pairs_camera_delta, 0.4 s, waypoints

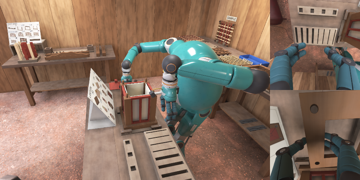R -68 5 1387, 0 85 53, 98 -11 17, 41, tips 0 -29 144, 12 30 146, -12 30 146. L 139 104 729, 1 85 53, -22 -51 83, 49, tips 0 34 145, 12 -33 146, -12 -32 146. Base. Camera 766, -1 -85 -53

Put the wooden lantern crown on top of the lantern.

R: position x=+16 y=-127 z=-104 rotation rx=+0.1 ry=+0.5 rz=-0.9 grip=-15 thumb thumb_x=+0 thumb_y=+31 thumb_z=-13 index index_x=+0 index_y=-26 index_z=-8 middle middle_x=+0 middle_y=-26 middle_z=-8 | L: position x=+0 y=+0 z=+0 grip=+1 thumb thumb_x=+0 thumb_y=+0 thumb_z=+0 index index_x=+0 index_y=+0 index_z=+0 middle middle_x=+0 middle_y=-1 middle_z=+0 | base forward=+0 left=+0 turn_left=+0.0
